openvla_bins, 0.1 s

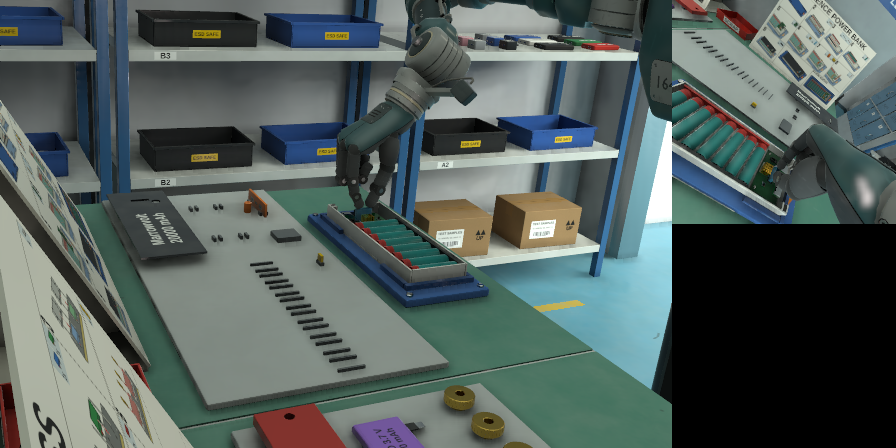R 41 -35 1155, -8 94 33, -90 7 -43, 0, tips 15 37 124, 16 56 125, 7 44 74, -10 40 66, -21 39 60. Base. Camera 419, 7 -93 -35

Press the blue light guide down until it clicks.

128 125 127 128 128 128 0 129 129 128 129 127 128 128 128 128 128 128 128 128 128 128 128 128 128
